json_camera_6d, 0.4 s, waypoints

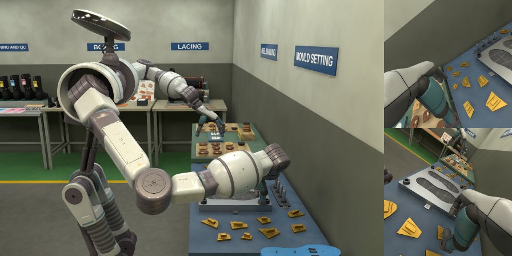R 273 292 1311, 0 97 26, 1 -26 97, 24, tips 24 25 134, 26 84 135, 8 55 93. L 102 33 1862, 1 96 27, -100 1 0, 119, tips 21 14 152, 30 -130 154, 6 -130 154. Base. Camera 1547, -1 -97 -26
{"right": {"position": [0.273, 0.292, 1.311], "rotation": [-1.000, -0.002, 0.012, 0.012, -0.262, 0.965], "gripper": 0.024, "thumb": [0.024, 0.025, 0.134], "index": [0.026, 0.084, 0.135], "middle": [0.008, 0.055, 0.093]}, "left": {"position": [0.102, 0.033, 1.862], "rotation": [-0.002, 0.269, -0.963, -1.000, 0.008, 0.004], "gripper": 0.119, "thumb": [0.021, 0.014, 0.152], "index": [0.030, -0.130, 0.154], "middle": [0.006, -0.130, 0.154]}, "base": [0.000, 0.000, 0.000]}

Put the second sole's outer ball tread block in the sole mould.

{"right": {"position": [0.295, 0.341, 1.329], "rotation": [-1.000, 0.010, -0.016, -0.018, -0.258, 0.966], "gripper": 0.010, "thumb": [0.024, 0.035, 0.134], "index": [0.027, 0.077, 0.134], "middle": [0.008, 0.055, 0.092]}, "left": {"position": [0.102, 0.033, 1.862], "rotation": [-0.002, 0.268, -0.963, -1.000, 0.008, 0.004], "gripper": 0.119, "thumb": [0.021, 0.014, 0.152], "index": [0.030, -0.130, 0.154], "middle": [0.006, -0.130, 0.154]}, "base": [0.000, 0.000, 0.000]}
